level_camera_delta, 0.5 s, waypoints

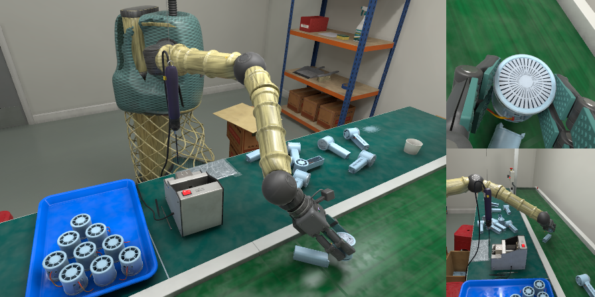R 323 602 522, 75 64 -18, -14 -12 -98, 52. Camera 672, 1 52 85, 100 -2 0

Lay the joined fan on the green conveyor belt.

R483496518480463496492
